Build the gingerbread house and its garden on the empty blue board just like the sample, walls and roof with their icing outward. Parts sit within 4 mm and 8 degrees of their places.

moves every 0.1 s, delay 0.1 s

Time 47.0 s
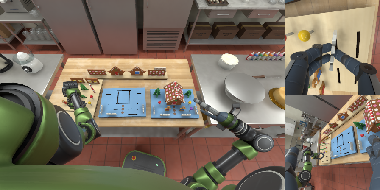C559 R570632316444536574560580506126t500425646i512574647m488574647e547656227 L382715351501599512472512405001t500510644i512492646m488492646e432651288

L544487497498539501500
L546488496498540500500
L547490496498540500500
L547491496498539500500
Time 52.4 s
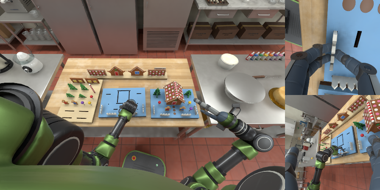C559 R570632316444536574560580506126t500425646i512574647m488574647e547656227 L478725345499600494497506600002t500511645i512492646m488492646e444656252

Lt500503500i500497500m500497500
Lt500504500i500496500m500496500
Lt500509500i500491500m500491500
Lt500507500
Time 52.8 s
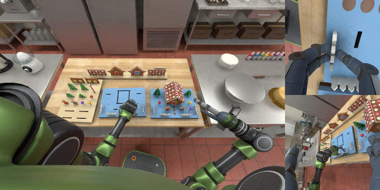C559 R570632316444536574560580506126t500425646i512574647m488574647e547656227 L478725345499600494497506600009t500514645i512489646m488488647e444656252

Li500494500m500494500
hold
L500498499
L499490499
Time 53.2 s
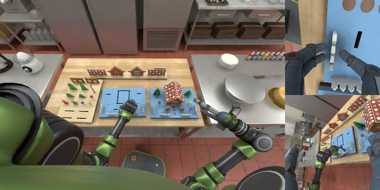C559 R570632316444536574560580506126t500425646i512574647m488574647e547656227 L478725345499600494497506600023t500521645i512481646m488481647e444656252

L498480500500499500500
L491474503500495500500
L481472506500491500500t500505500i500495500m500495500
L467474512501484500500t500508500i500492500m500492500
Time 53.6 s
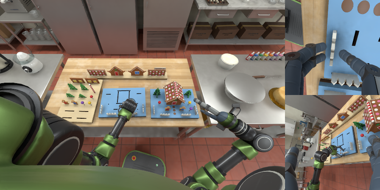C559 R570632316444536574560580506126t500425646i512574647m488574647e547656227 L477720345500600494496505600024t500521645i512480646m488480647e444656252

L454478517501478501500
L442483523501472501500
L435486526500468502500
L431489527500466502500
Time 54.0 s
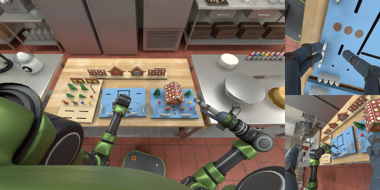C559 R570632316443536574560580507126t500425646i512574647m488574647e547656227 L464713351501600495474505596038t500529645i512473647m488473647e446656253

L429491527500465502500
L428492528501465502500
L427492528501466502500
L427492528502466502500
